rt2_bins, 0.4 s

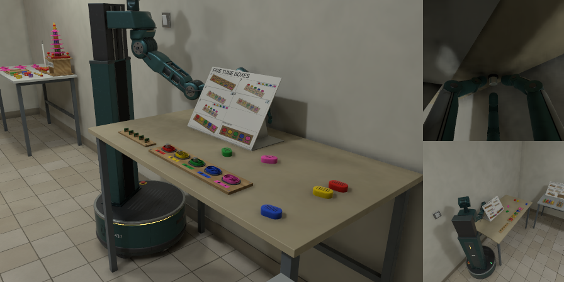R 726 -124 23, 62 6 -78, 34 88 34, 32, tips 0 -23 152, 22 13 153, -22 13 153. Base. Camera 970 -1752 495, -28 91 -32, 96 29 0

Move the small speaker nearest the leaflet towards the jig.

0 128 128 128 128 128 128 207 128 131 129 125 126 129 128 128 128 128 128 128
